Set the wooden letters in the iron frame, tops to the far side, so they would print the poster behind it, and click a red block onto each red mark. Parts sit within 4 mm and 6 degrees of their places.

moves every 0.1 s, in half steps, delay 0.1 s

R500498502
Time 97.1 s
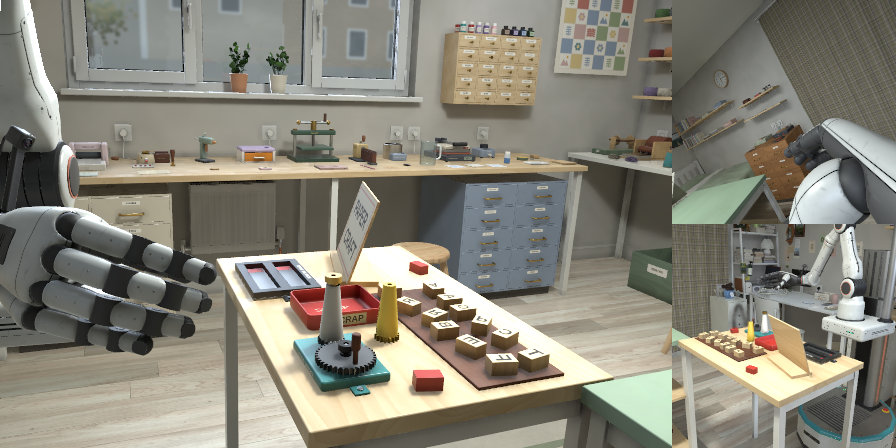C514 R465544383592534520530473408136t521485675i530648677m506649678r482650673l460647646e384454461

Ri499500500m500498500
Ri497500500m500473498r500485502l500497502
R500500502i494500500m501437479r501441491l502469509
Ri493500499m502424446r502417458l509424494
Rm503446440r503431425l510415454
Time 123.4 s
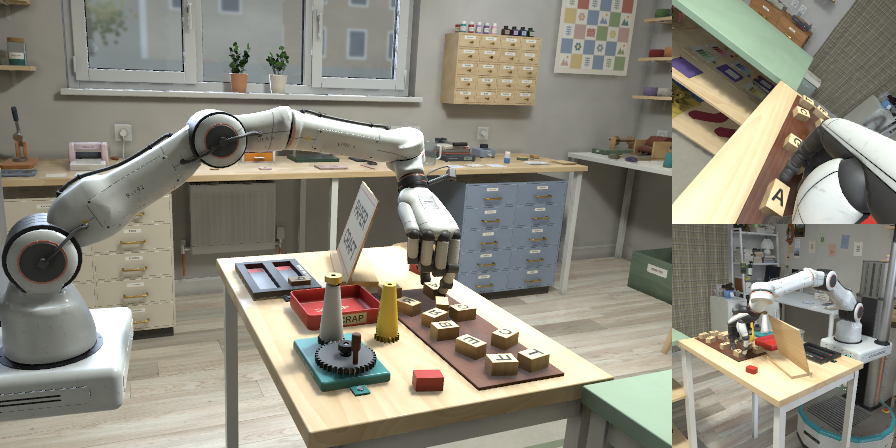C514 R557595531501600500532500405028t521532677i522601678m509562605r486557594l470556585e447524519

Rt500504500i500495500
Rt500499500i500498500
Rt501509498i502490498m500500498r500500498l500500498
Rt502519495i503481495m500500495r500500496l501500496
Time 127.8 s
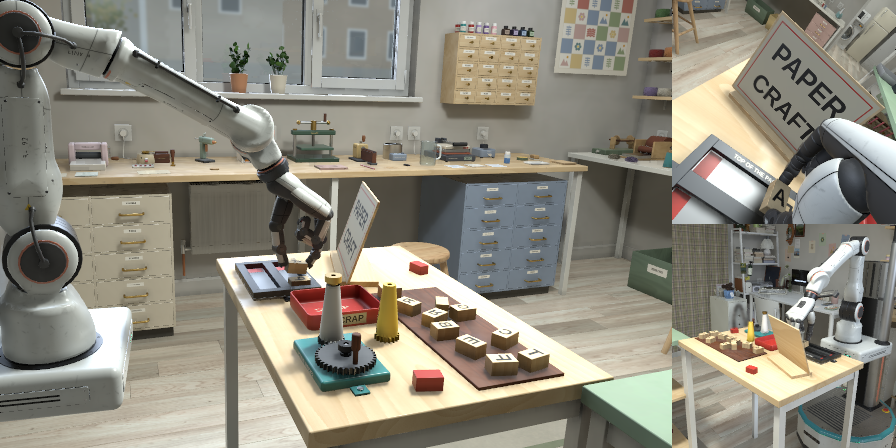C514 R485589544489599497594511533020t521539676i521596678m509564589r486561580l469559572e377483487

R500506500
R500508500500500498500
R500510498
R500508498
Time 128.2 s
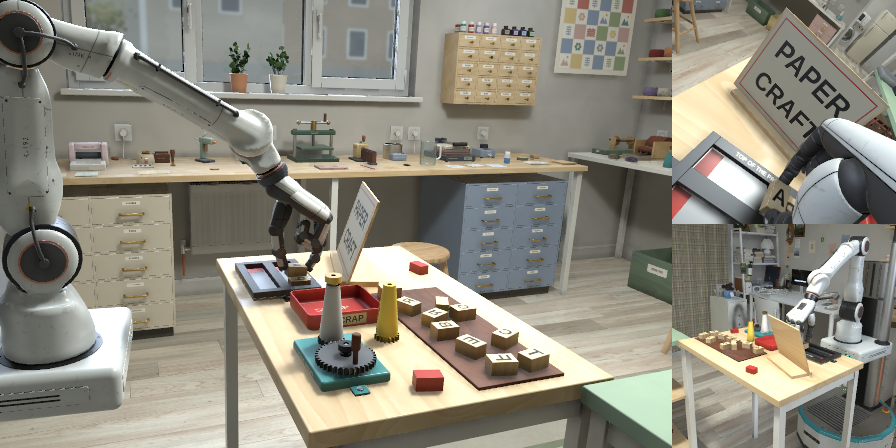C514 R485591544490599496594510534020t521539676i521596678m509564589r486561580l469559572e378483487

R504504499
R504502499501500496500
R498502498504500489500
R493504497507500484500
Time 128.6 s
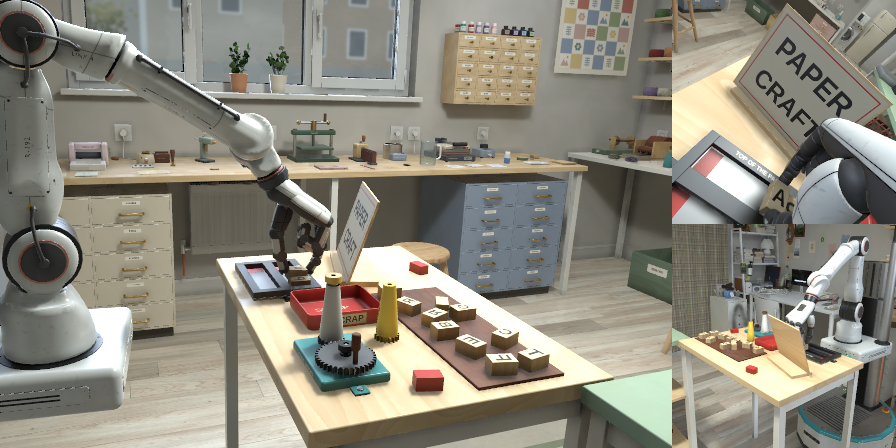C514 R485593544491600496594510534020t521538676i521595678m509564589r486561580l469559572e378483488

R493504495506500482500
R494504493505500487500
R497502495503500493500
R499502496502500498500
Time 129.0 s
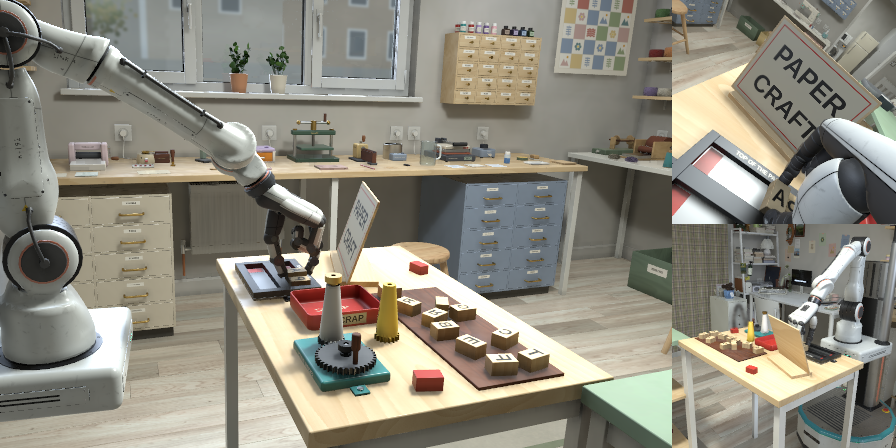C514 R485594544502600500594498534020t521538676i521595678m509564589r486561580l469559572e373483485

hold
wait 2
Rt501514497i502487497
R500500498t499500500i500499500
Rt500499500i500501500
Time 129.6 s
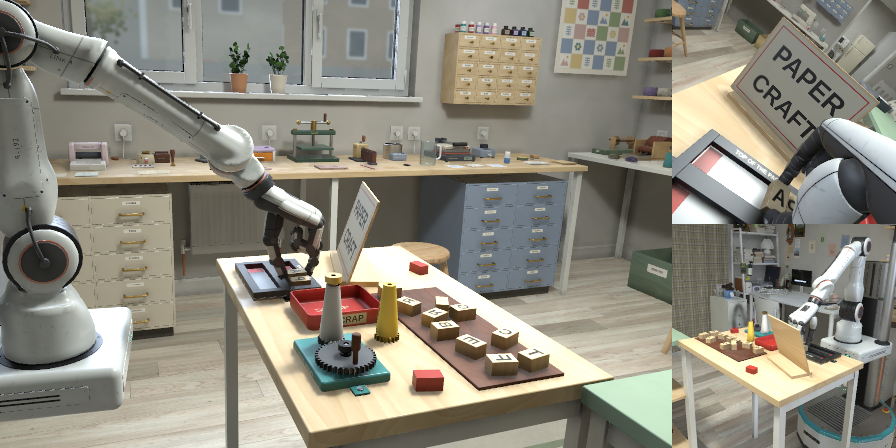C514 R485594543504600501594496534020t521538676i521595678m509564589r486561580l469559572e372483484

R502500500t500499500i500501500
R502498500t500499500i500502500
Rt500498500i500502500
Rt500497500i500503500
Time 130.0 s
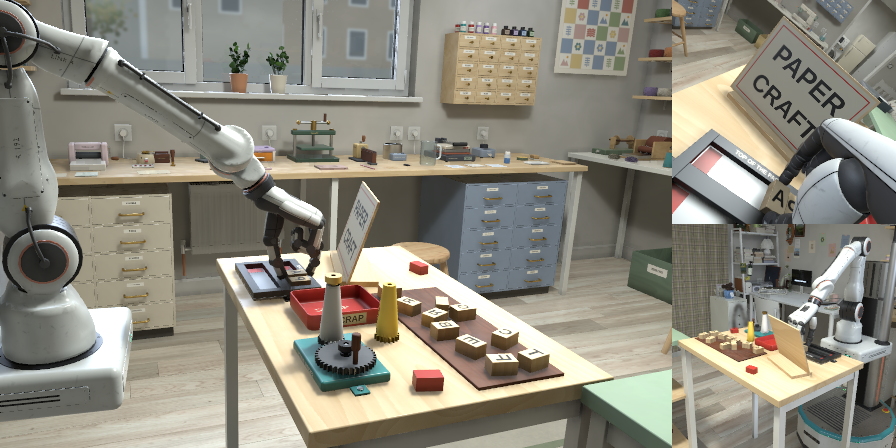C514 R485594543503600501594497534024t521536677i521598678m509564589r486561580l469559572e373483485

Ri500501500m500499503r500499502l500499502
Ri500501500m500499508
Rt500499500m500499508r500497508l501497507
R500496498m500499506r500498506l501498505
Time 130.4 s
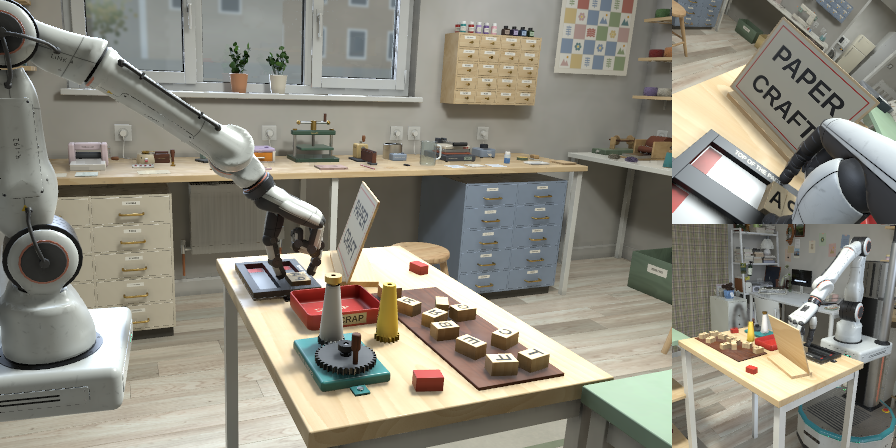C514 R485594543503600501594496534027t521533677i521600678m509563592r486560581l469558574e372483485

R500480498m500500503l502497505
R501464496t500497500i500502500m500500503r500500503l501499506
R513458483505500503500t500495500i500504500m500500503
R526462470512500506500m500500503r500500503
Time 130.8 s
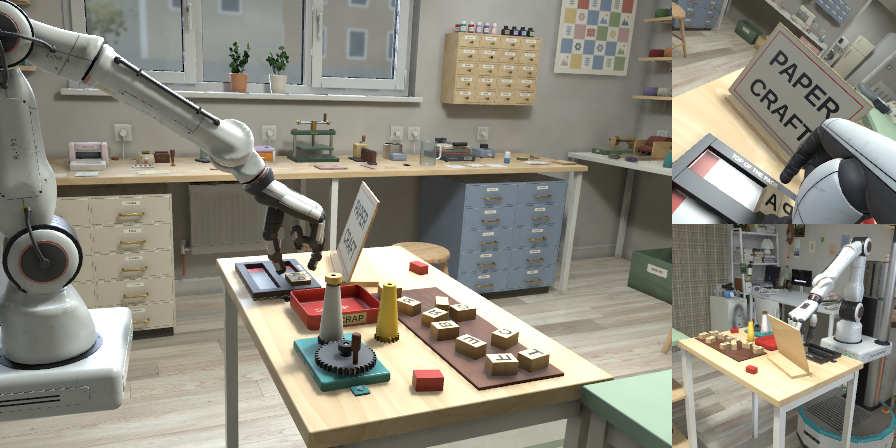C514 R485590543504600501594496534029t521532677i521601678m509563599r486558588l470555581e370483484

R536472459514500507500m500500503r500500503
R537484457514500507500m500500503r500500503
R545492455516500507500m500500503
R555496451520500508500r500499502
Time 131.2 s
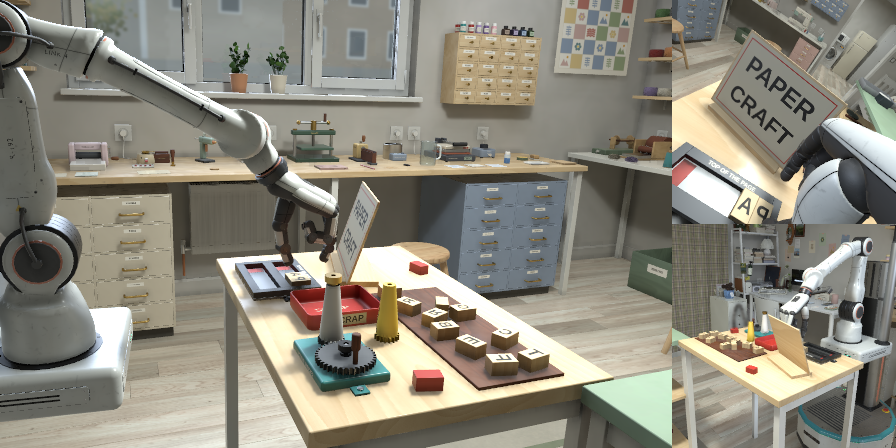C514 R491584536499599510594498534034t521528677i521605678m509562603r486558592l470555584e371483486

R574498446527502510500m499500502
R595500448532502513500
R607504466534502513500
R614506480534502513500
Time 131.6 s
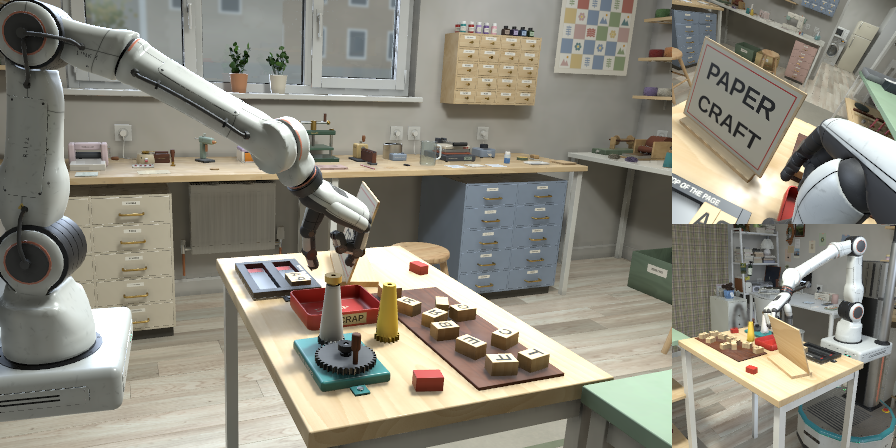C514 R506583526491595529595499533035t521528677i521605678m509562605r486557594l470555584e388483488

R608512496531502511500
R594518508527502510500
R566524512520502506500
R533526509511504502500
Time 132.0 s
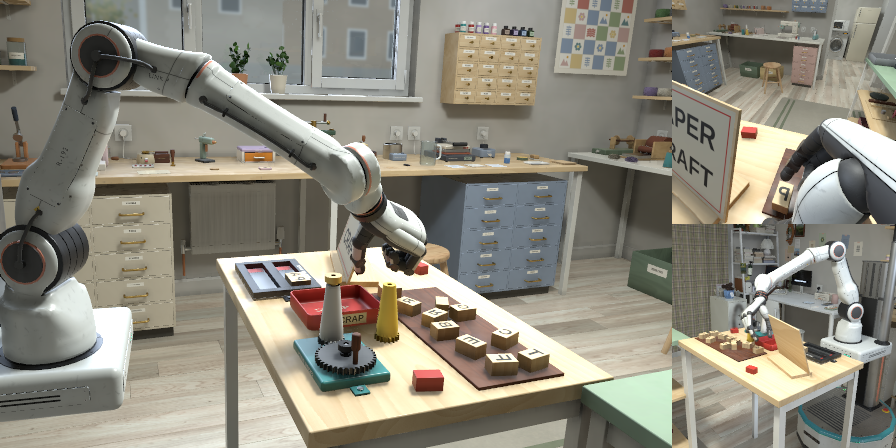C514 R529585525482585550595501532035t521528677i521605678m508562605r486557594l470555584e417492485

R509518504
hold
hold
hold
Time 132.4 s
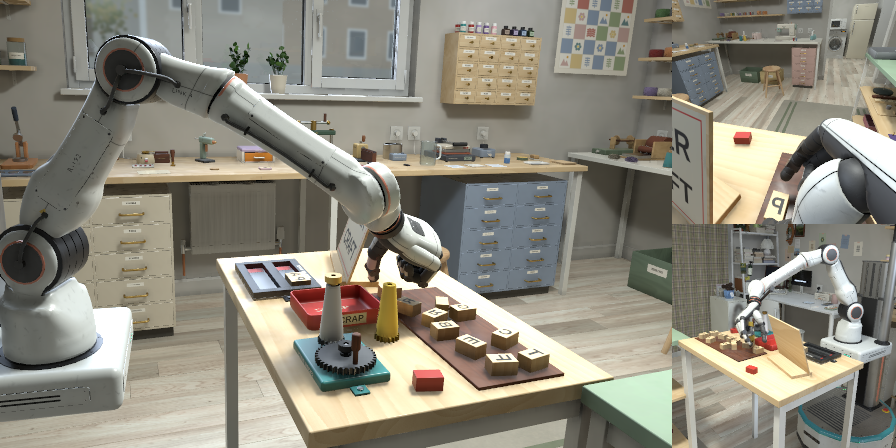C514 R534589526481582554595501531035t521528677i521605678m508562605r486557594l470555584e423495485

hold
hold
R498498500
R497498503
hold
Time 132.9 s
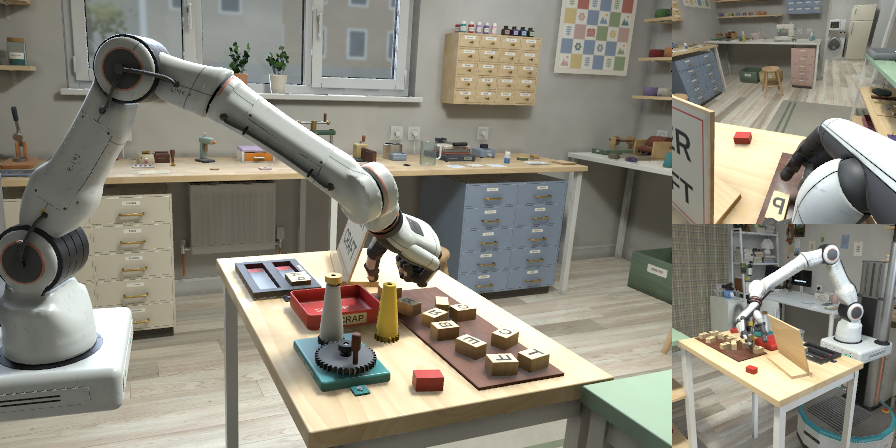C514 R534589526482582554595501531035t521528677i521605678m508562605r486557594l470555584e423495485

hold
hold
R500508498
R502520498502498500500t500503500i500497500
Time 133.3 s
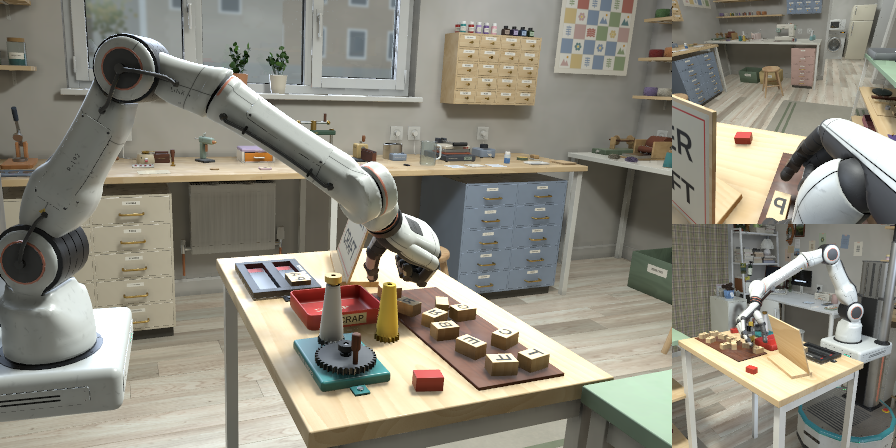C514 R534589527482582554595501531035t521528677i521605678m508562605r486557594l470555584e423494485

R500524498t501504500i501496500
R498522498t501512498i501488498m500500497r500501497l500501498
R498514500t500501500i500498500m501500500r499500500l500500501
R500508500t500510498i500490498m500500498r500500498l500500499
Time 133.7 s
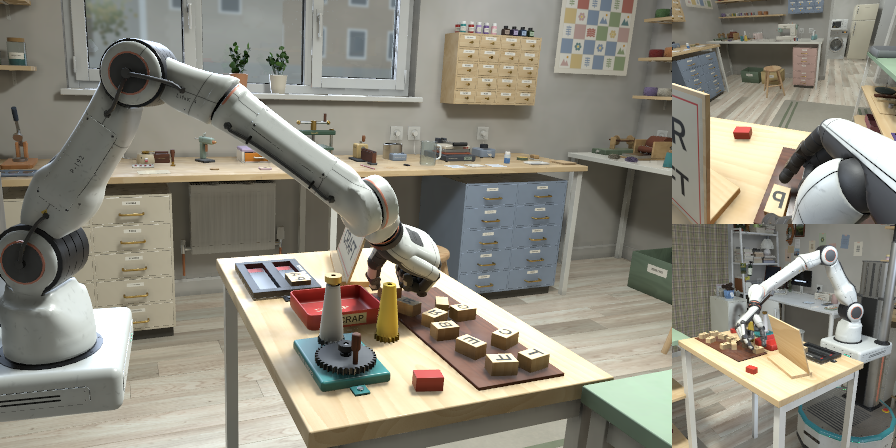C514 R534595526481582554595501532023t522535676i522598677m509562603r486557592l470556583e425496484

R498502500t499496501i499504501m500500502r500500502l500500501
R496502501t500499501i500500501r500500501
R498500500t501505499i501494499m500500501r499500500l501500500
Rt501519496i502481495m500500496r500500496l501501496
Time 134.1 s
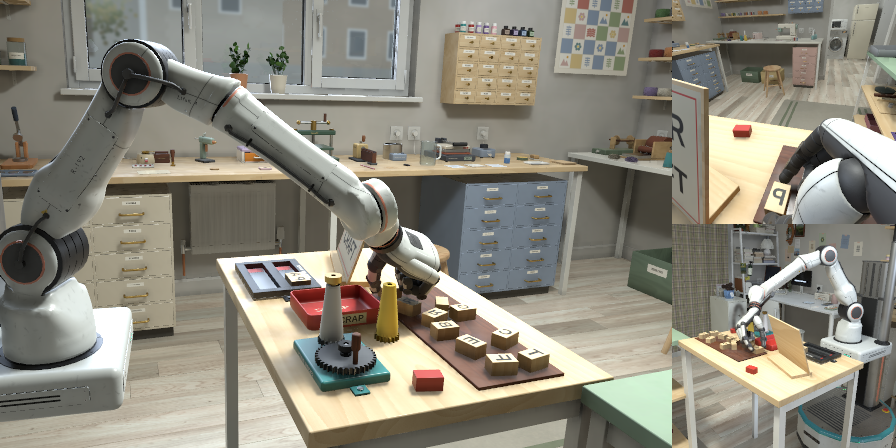C514 R534596527481582554595500532025t521534676i522599678m509562605r486557594l469556584e426496484

R500498498t502527493i503473492
Rm500500495r500500496l501501496
Rm500500495r500500496l501501497
Rr500501496l501501497
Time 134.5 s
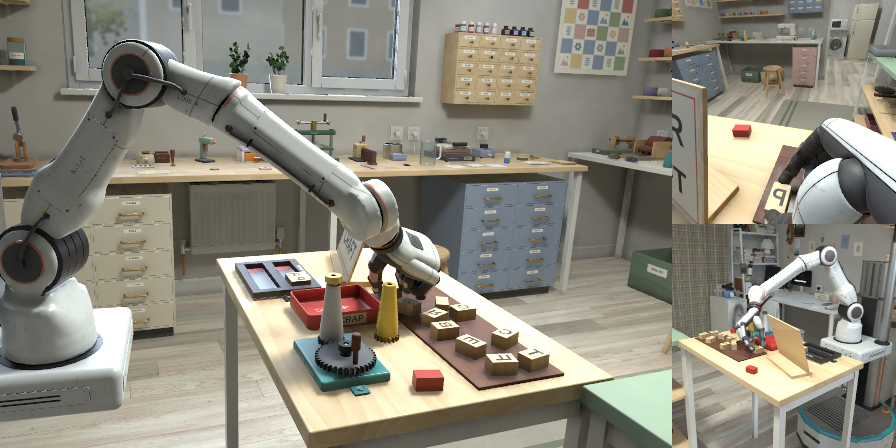C514 R534596526481582554595500532019t521538676i522595677m509562599r486557589l470557579e426496484

R498494500i503476493m500500496r500501496l500501497
R498480500m500500496r500501496l500501497
R493464497
R473450488m500500496r500501496l500501497
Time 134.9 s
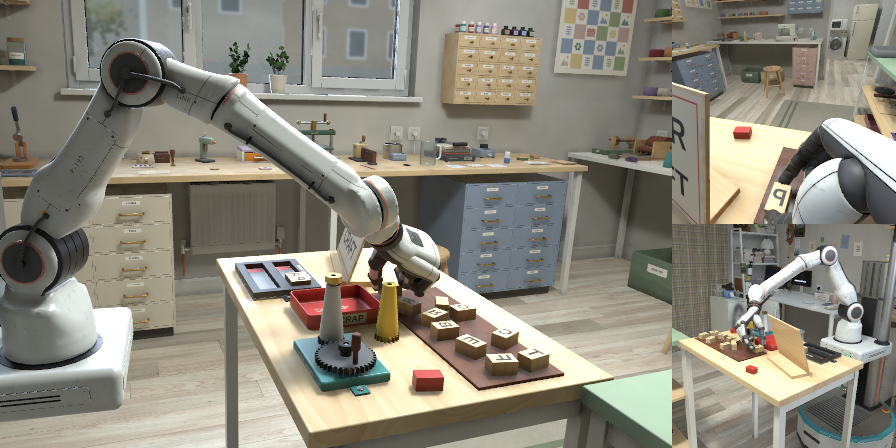C514 R534593527481582555595500532019t521538676i521595677m509562594r486558584l470558575e425496484

R448448477498500502500
R419460469499500504500m500501497r499501498l500501498
R398478466497500507500m500502498r499502498
R386492474498500509500
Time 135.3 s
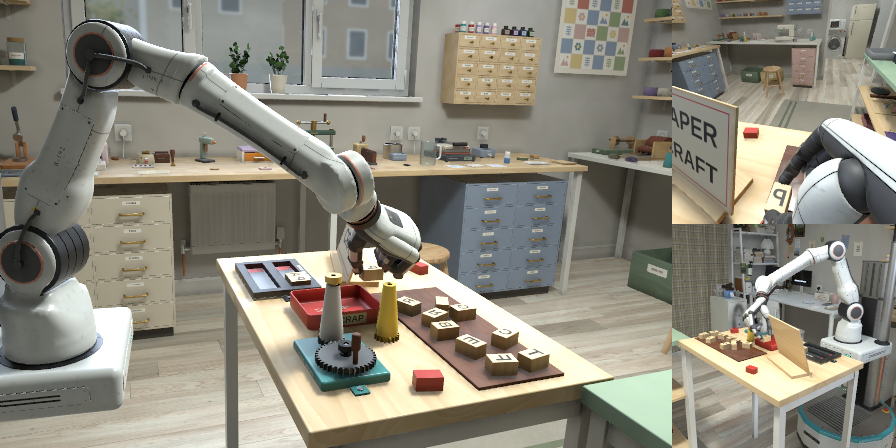C514 R521584521481582554595502531020t521538676i521595677m509563590r486559580l469560573e413490484

R382496494498498509500
R391500526496498509500
R401502559496498511500
R419502586496496511500
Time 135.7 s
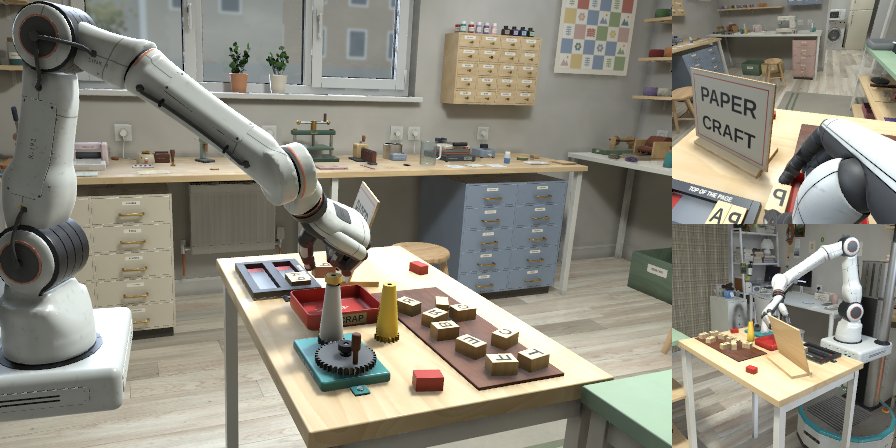C514 R497584523478582553595507529020t521538676i521595677m509564589r486560579l469560572e393484486

R438504598498496509500
R452510599498498509500
R464516588
R479520560
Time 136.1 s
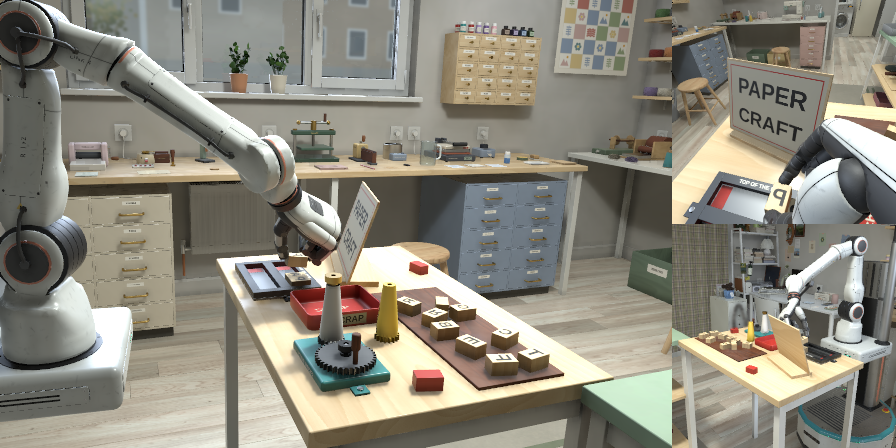C514 R485585543472581551594513530020t521538676i521595677m509564589r486560579l469560572e383483488

R489522531500500502500
R496514509
hold
R500498500
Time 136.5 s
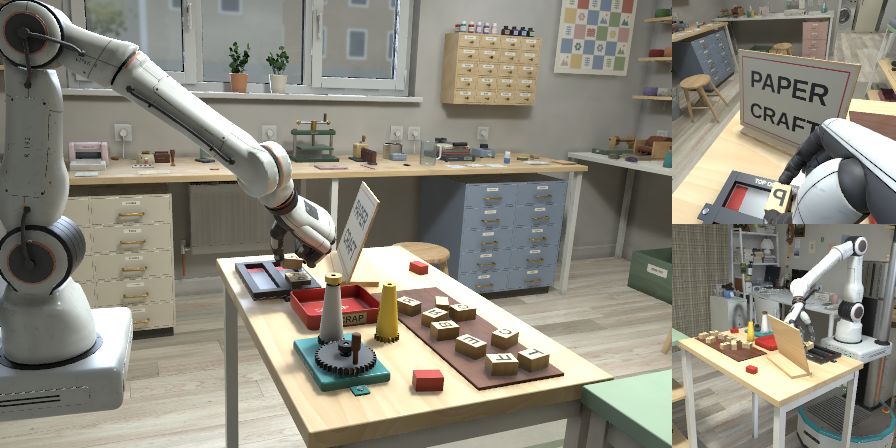C514 R483589550471581551594515530020t521538676i521595677m509564589r486560579l469560572e384483489

hold
hold
R502504498502496502500
R503508495505494503500
R502510498
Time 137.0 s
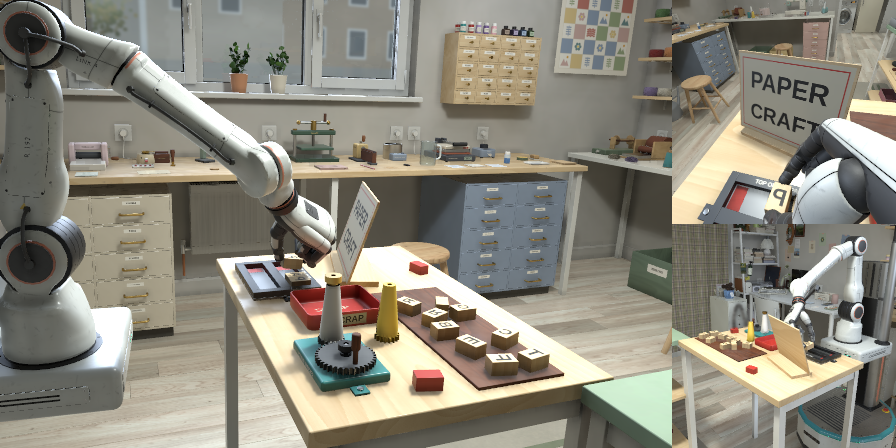C514 R483589550470581551594514531020t521538676i521595677m509564589r486560579l469560572e385483489

R500510498t501525493i504476493r500501500
R498512498
R500512498
R500508500
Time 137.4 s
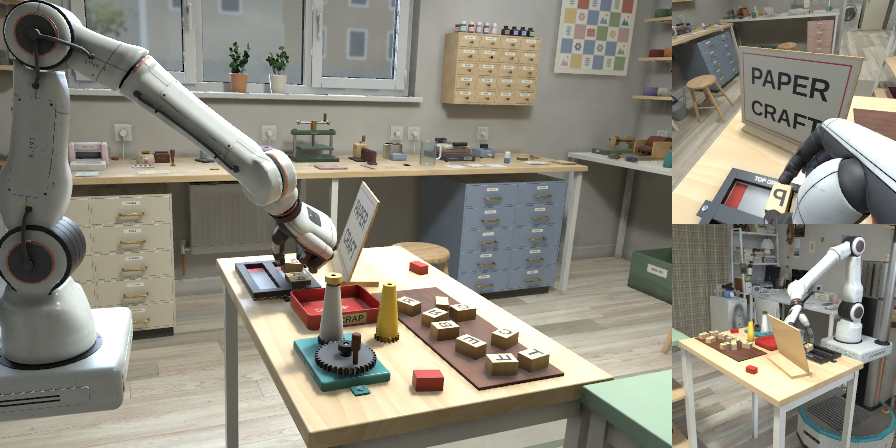C514 R483592550469580552593515533020t521538676i521595677m509564589r486561580l469560572e388483489

R504504501
R504500501502500498500
R498500498504500491500
R495502497507500484500
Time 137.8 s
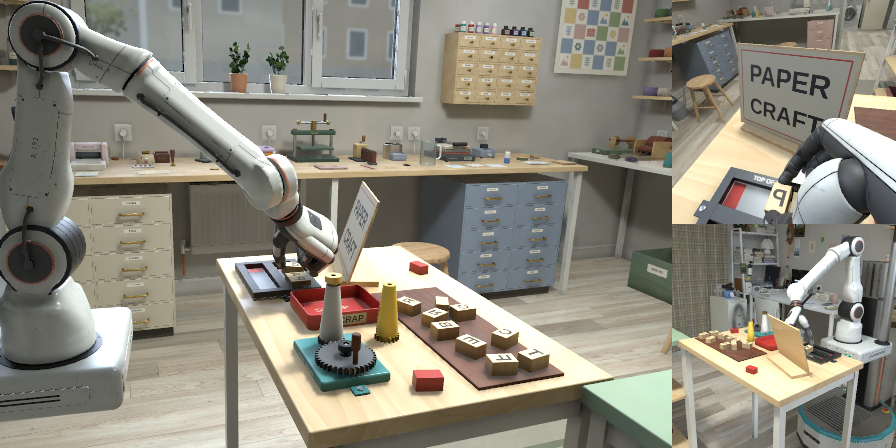C514 R484593550469580552593515533020t521537676i521594677m509564589r486561580l469560572e389483489

R493504495506500482500
R494504493505500485500
R497502495
R499500496502500498500
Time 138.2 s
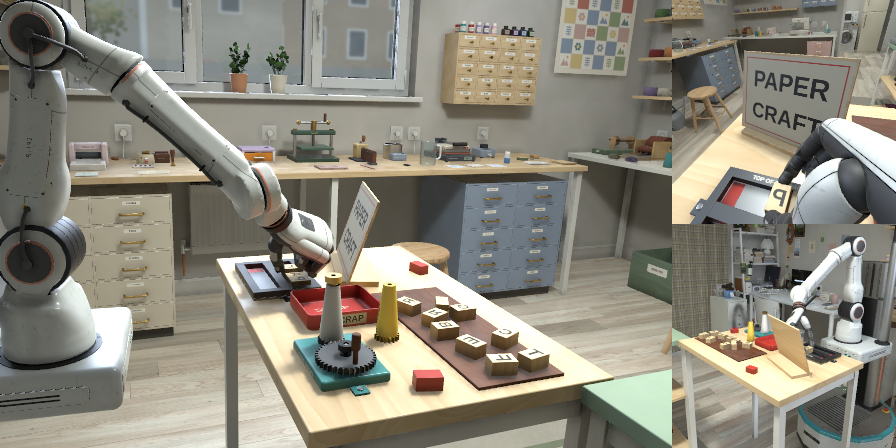C514 R483594549478581555594503534020t521537676i521594677m509564589r486561580l469560572e386483489

hold
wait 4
R500498498
hold
hold
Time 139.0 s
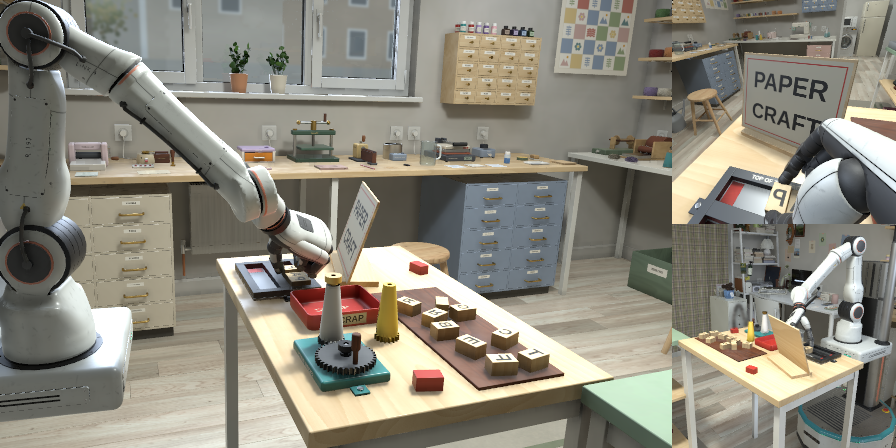C514 R483594549479581555594501534020t520538676i521594677m509564589r486561580l469560572e385483489

R500500498t501522494i503480494
R500502498t500509498i501492498
R502502500t500499500i500501500
R502500500t500499500i500501500
R502496500t500499500i500501500
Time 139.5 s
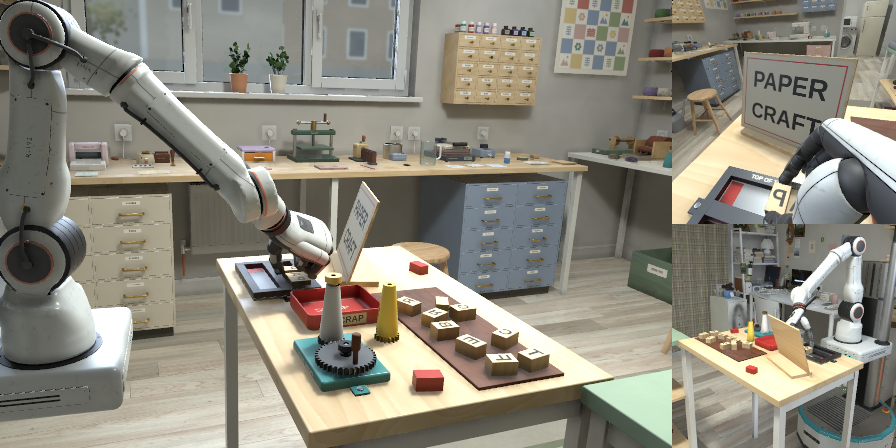C514 R483595549479581555594501534023t521535676i521596677m509564589r486561580l469560572e386483489

Rt500499500i500502500
Rt500498500i500502500
Rm500500501r500500501l500500501
Ri500502500m500498507r500499502l501497504
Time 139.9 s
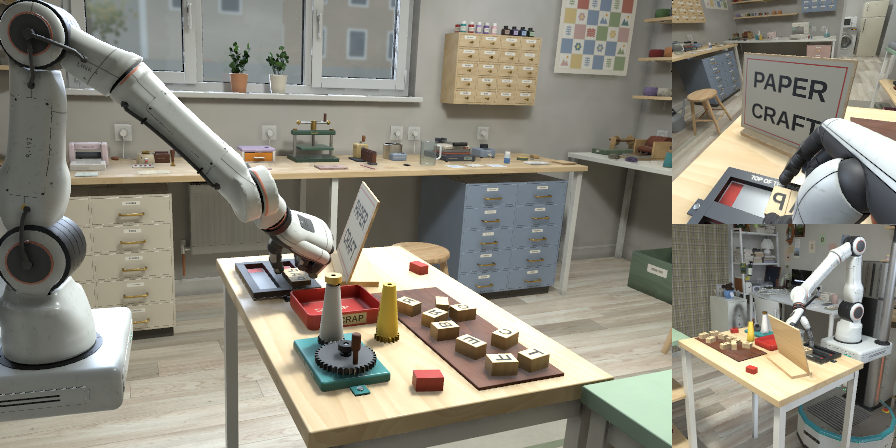C514 R483594549479581555594501534026t521534676i521598677m509564589r486561580l469560572e386483489

Rm500499508r500497509l500498504
R498496498t501499500i500502500m500500509r500499506l501497507
R500480498m500500504r500499504l501499504
R503460495t500496500i500504500m500500503r500500503l500500502
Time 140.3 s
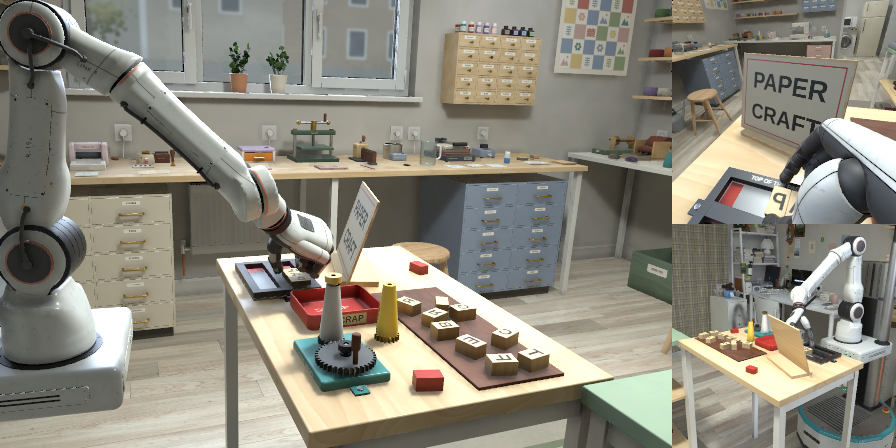C514 R483594549479581555594501534028t521533676i521600677m509563599r486559587l469556579e386483489

R514440482496508499500t500495500i500504500m500500503l500500502
R531430464491516498500r500500503
R552440441487526497500m500500503r500500503l501500502
R569464423483532496500m499500503r500500503l501500502
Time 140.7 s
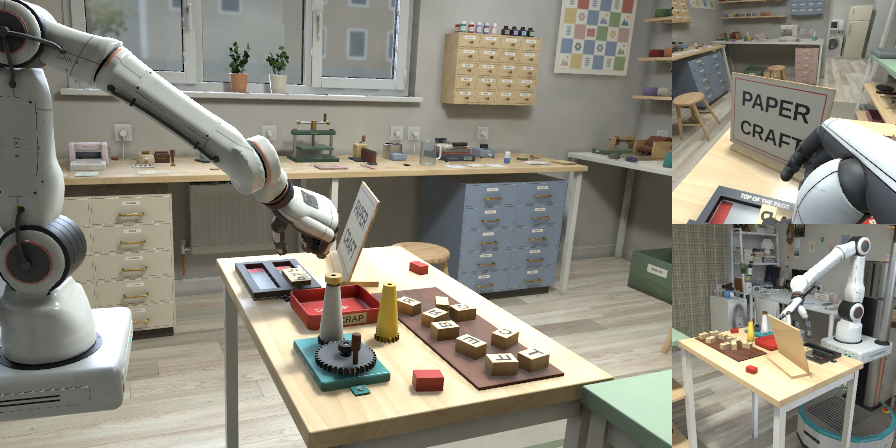C514 R489581543485583554597501526034t521528676i521605677m509563602r486558590l469556581e378483488

R581482412481538496500l501500502
R581494412479538497500m500499502r500499502
R576500419479536499500l500499502
R570500427482534500500m500500501
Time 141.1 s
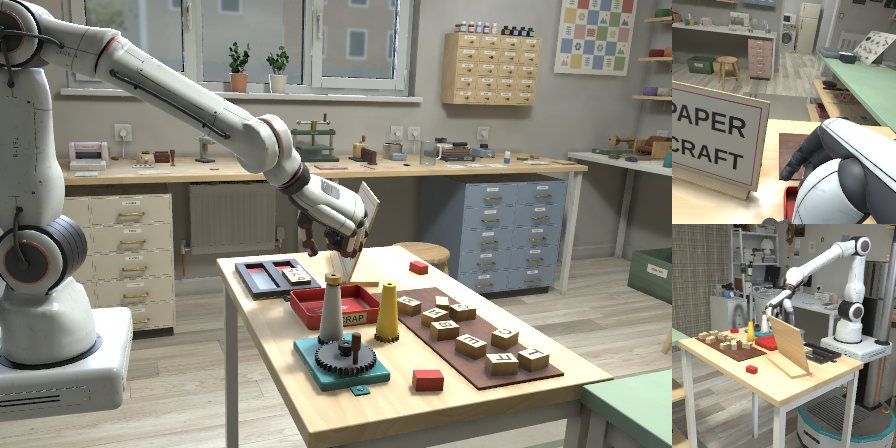C514 R506578524499590544600502498034t521528676i521605677m509562605r486557593l470556584e377483488

R565500432482532500500
R563500435482532500500
R564500437482530502500
R567502434482530502500
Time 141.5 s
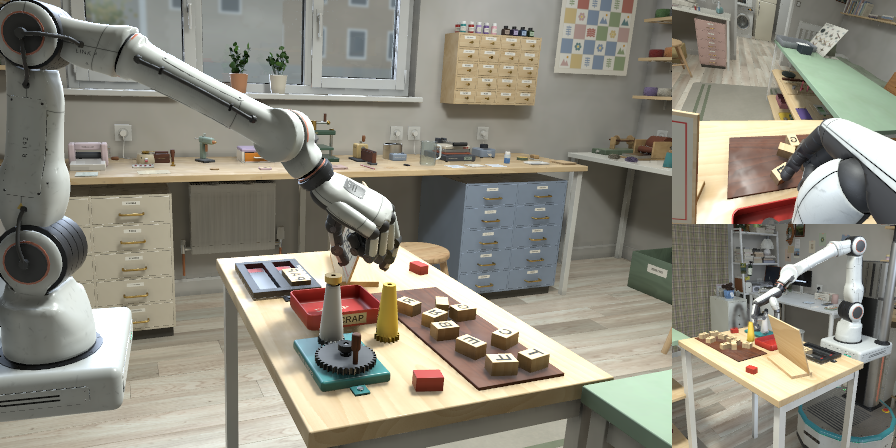C514 R520578509507594533597502475034t521528676i521605677m509562605r486557594l469555585e385483488

R572502427480534504500
R579500421479538507500
R586500415479540507500
R589502412477540509500
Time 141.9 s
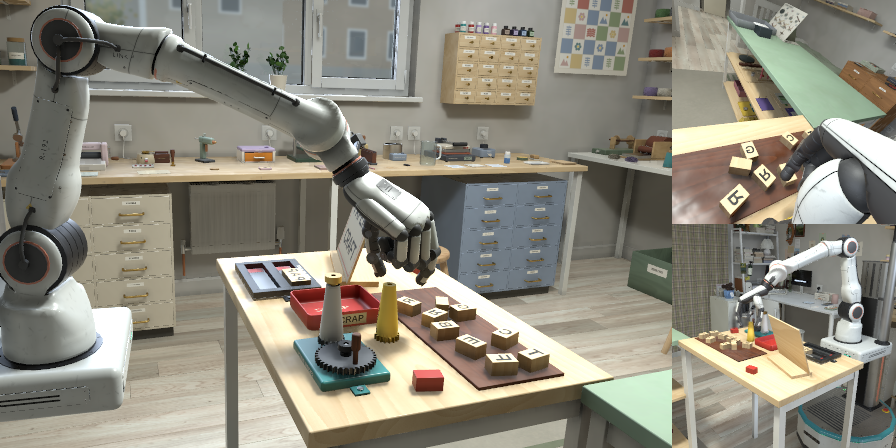C514 R536578492509598519587502451034t521528676i521605677m509562605r486557594l469555585e398485489

R586506415480540511500
R586512415480540511500
R574530426484534510500
R560544439488526509500
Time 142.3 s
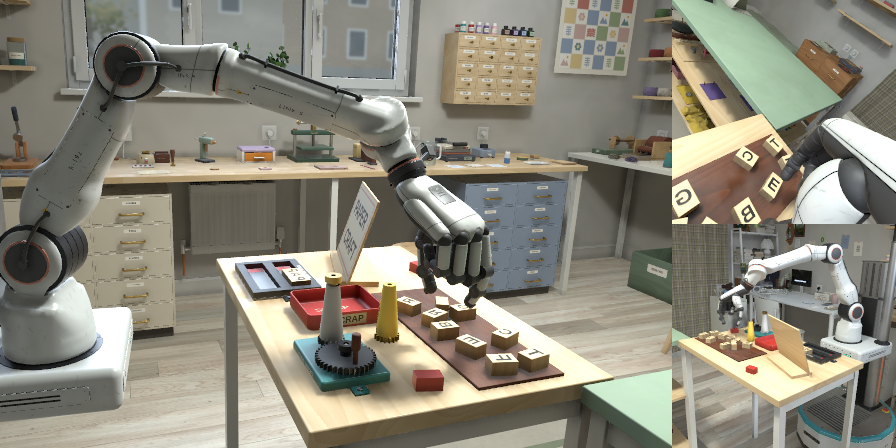C514 R555579473504600505569501428034t521528676i521605677m509562605r486557594l470555585e421493489

R535548465491516506500
R513540487
R502524498
R498508500498500498500
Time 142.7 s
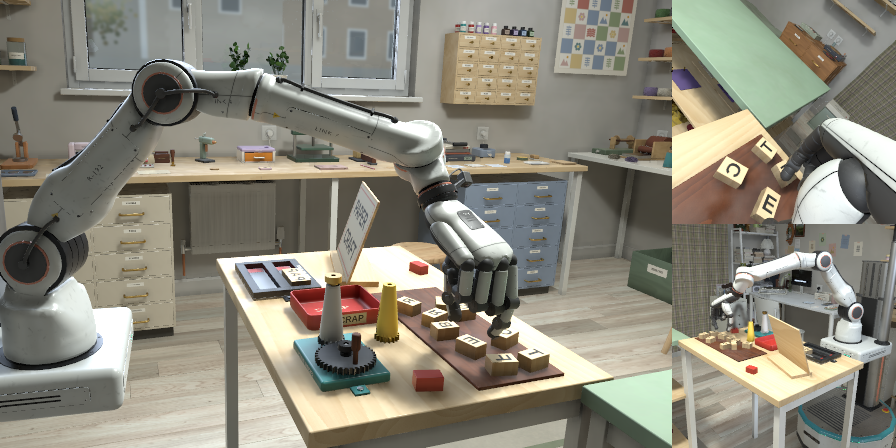C514 R561588466500600501562501421035t521528676i521605677m509562605r486557594l469555585e435503488

hold
hold
hold
hold
R496510501
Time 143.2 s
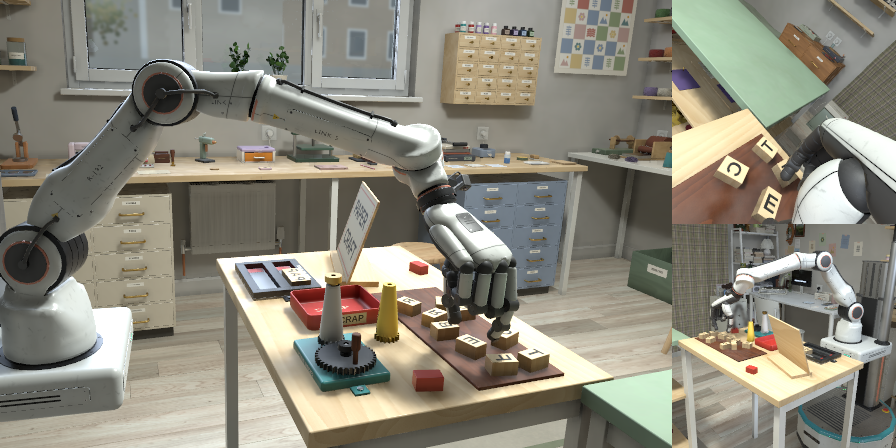C514 R561589466500600500561500421035t521528676i521605677m509562605r486557594l469555585e435503489

R496520501t500502500
R496524501t500504500i500497500
R498520500
R498514500i500497500
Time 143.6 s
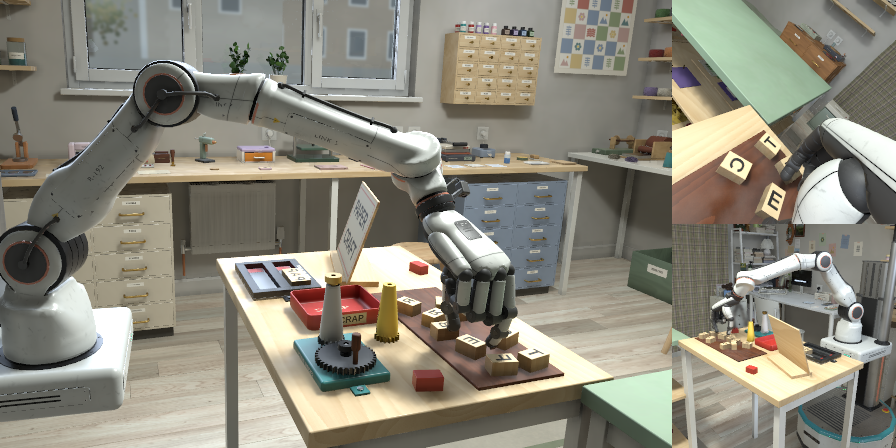C514 R561592466500600500561500421033t521529676i521605677m509562605r486557594l470555585e436503489

R498508500t500505500i500496500m500500499r500500499l501500499
R500504500t500500501i500500501m500500501r499500500l501500500
R500502502t500503500i500497500m500500499r500500499l500500499
R498500500t501511498i501488498m500500497r500501497l500501497
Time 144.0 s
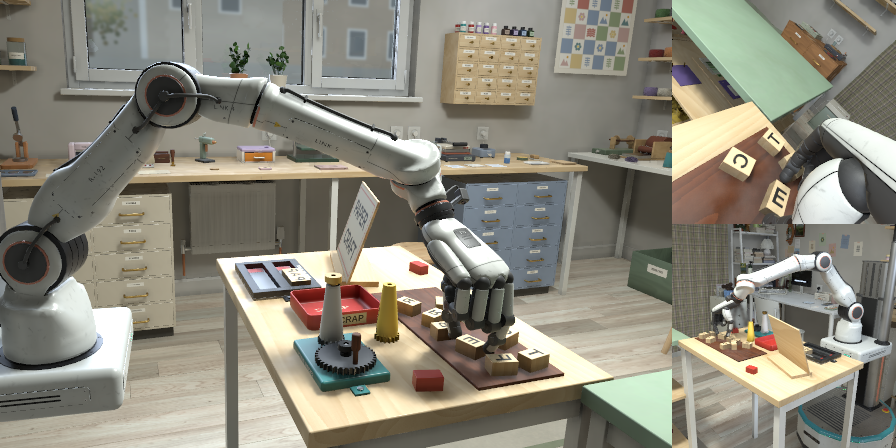C514 R561595466500600500561500421027t521534677i522602678m509562605r486557594l470555584e437504489

Rt500505500i500495500m500500501r500500501l500501500
Rt499498500i499502500m500500502r500500501l500500501
R498496498t500507499i500493499m500501500r499500500l501500500
Rt501518495i502482495m500500496r500500496l501500496
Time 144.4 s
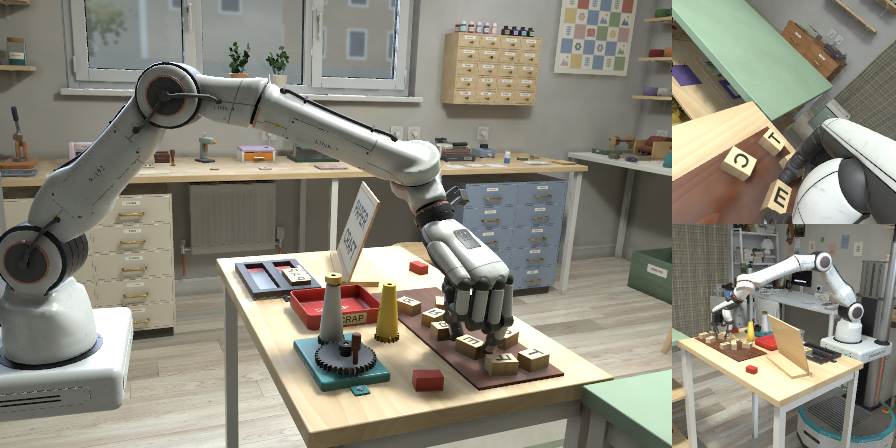C514 R561595466500600500561500421022t521536677i522599678m509561605r486557593l470556584e437504489

Rt502527493i503474493m500500495r500500496
Rm500500495r500500496l501501496
Ri503475493m500500495r500500496l501501497
Ri504475493m500500496r500501496l501501497
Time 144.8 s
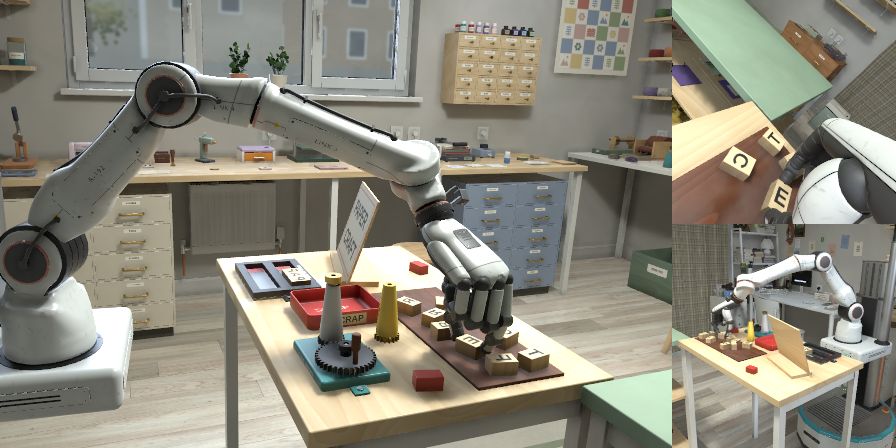C514 R561595466500600500561500421018t521539676i521596677m509562600r486557589l470556580e436504489

Rm500500496r500501496l500501497
Rm500500496r500501496l500501497
Rm500500496r500501496l500501497
Rm500501496r500501496l500501497
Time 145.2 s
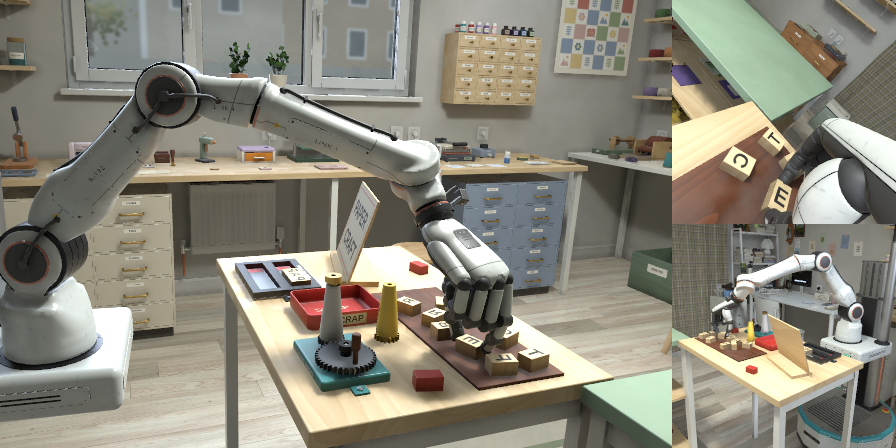C514 R561595466500600500561500421019t521539676i522596677m509562594r486558584l470558576e436504489

hold
R498488500m500502498r499502498
R496472501
R490452512500504500500
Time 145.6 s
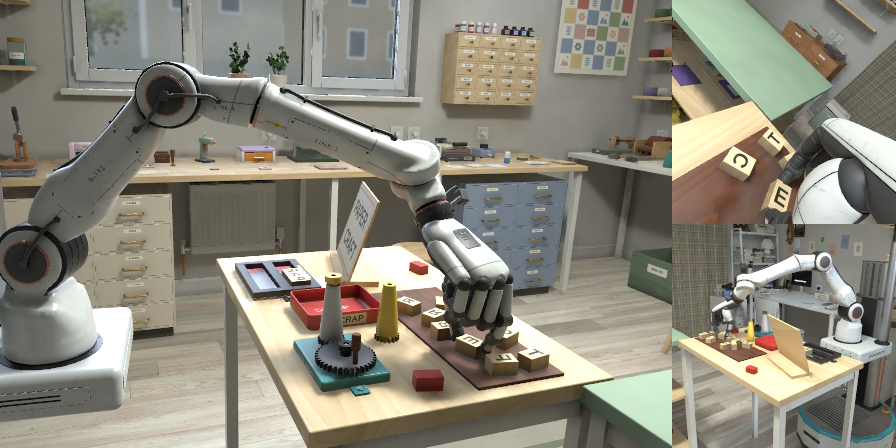C514 R561595466500600500561500421019t521539676i522596677m509563590r486559580l469559573e436504489

R480442531502514500500
R468442556504524499500
R454452578504532501500
R444462590504538501500
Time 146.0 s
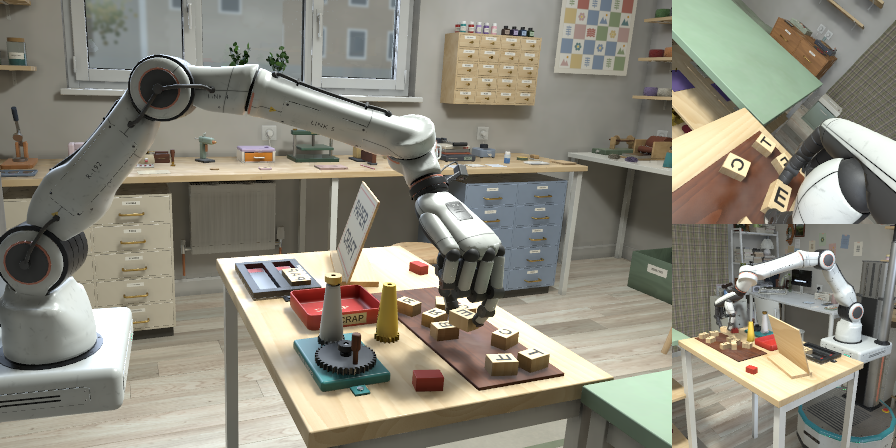C514 R557584473501600502554501416020t521539676i522596677m509564590r486560580l469559573e433501491

R439468592504540501500
R430474590506542501500
R426480588506544501500
R420484583504546501500
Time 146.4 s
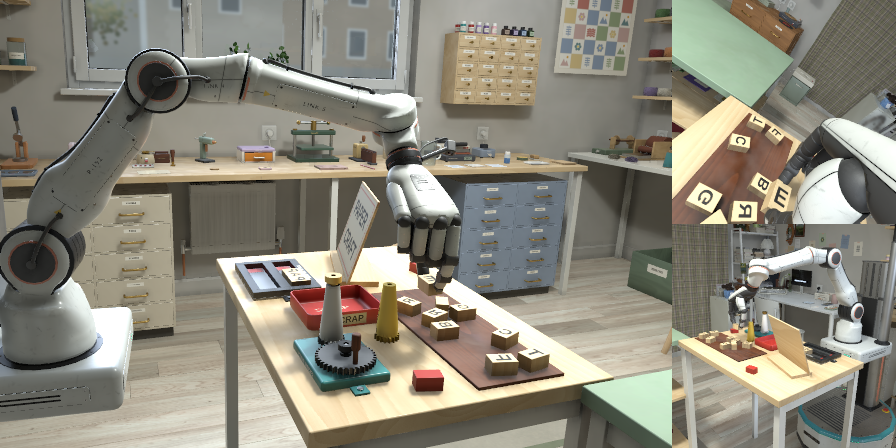C514 R545577492504600505527504404020t521539676i522596677m509564590r486560580l469559573e428498499

R413492579505546503500
R411500569505546505500
R406504566505550505500
R404510565504552507500t503525493m500500499r500502499
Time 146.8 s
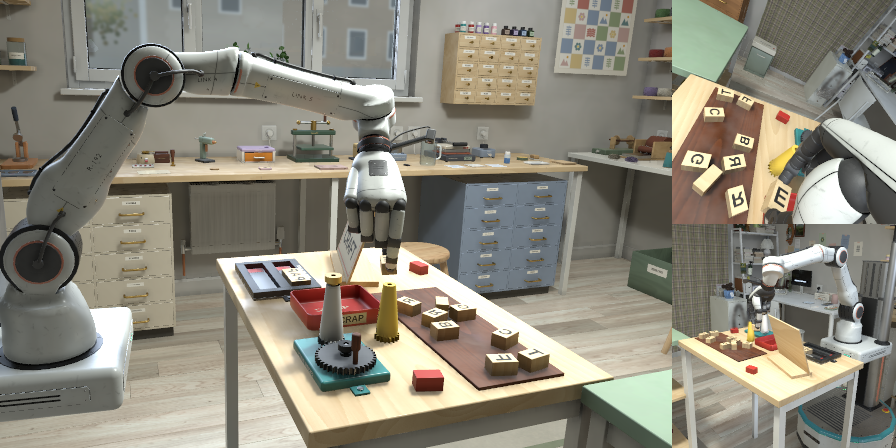C514 R528575509507600506493507400020t521539676i522596677m509564590r486560580l469559573e424497504

R404512565502552508500
R408516566502550510500
R411518571500552510500
R417522578499554513500
